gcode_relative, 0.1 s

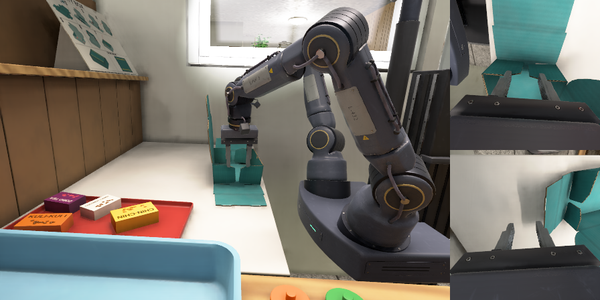R 390 -474 111, 17 26 -95, -1 97 26, 41. L 396 -64 81, -3 -15 -99, 100 1 -3, 51. Base. Camera 462 725 323, -3 -97 -25, -100 2 3

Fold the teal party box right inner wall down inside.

T1 G91 G1 X0.2 Y3.2 Z-11.2
T2 G91 G1 X0.0 Y0.0 Z0.0 A0.0 B0.0 C0.0 S53.2
